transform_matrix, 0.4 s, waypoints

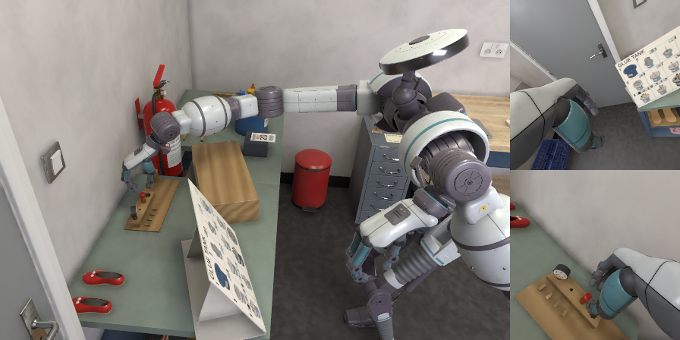R 1031 -85 108, -3 1 -100, 99 13 -3, 28, tips 22 34 153, 34 82 155, 9 82 155. L 418 593 382, 0 0 -100, -97 -26 0, 40, tips 21 -27 153, 30 -88 155, 6 -88 154. Base. Camera 721 1152 1006, -8 -83 -56, -100 7 3
right matrix: -0.128 0.991 -0.028 1.031 0.992 0.128 0.006 -0.085 0.010 -0.027 -1.000 0.108; gripper: 0.028; thumb: 0.022 0.034 0.153; index: 0.034 0.082 0.155; middle: 0.009 0.082 0.155
left matrix: 0.256 -0.967 0.001 0.418 -0.967 -0.256 0.002 0.593 -0.002 -0.001 -1.000 0.382; gripper: 0.040; thumb: 0.021 -0.027 0.153; index: 0.030 -0.088 0.155; middle: 0.006 -0.088 0.154
base: 0.000 0.000 0.000

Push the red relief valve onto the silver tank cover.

right matrix: -0.119 0.993 0.008 1.032 0.993 0.119 0.009 -0.086 0.008 0.009 -1.000 0.070; gripper: 0.029; thumb: 0.022 0.035 0.153; index: 0.034 0.081 0.155; middle: 0.009 0.081 0.155
left matrix: 0.256 -0.967 0.001 0.417 -0.967 -0.256 0.002 0.593 -0.001 -0.002 -1.000 0.383; gripper: 0.041
